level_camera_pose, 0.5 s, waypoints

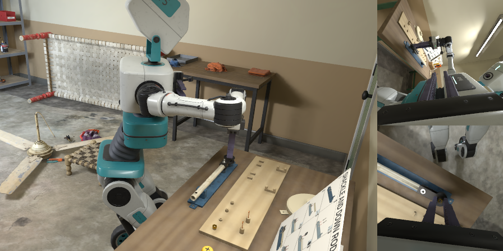R 217 634 1242, 0 100 0, 13 0 99, 21. L 3 462 1541, 22 0 -97, -1 -100 -1, 24. Base. Camera 701, 2 38 92, 100 -6 0
R554658560500600500513500599021 L501616635522500403499400499024 B500500500

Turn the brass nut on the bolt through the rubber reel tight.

R554658560500600500435500576000 L501615635
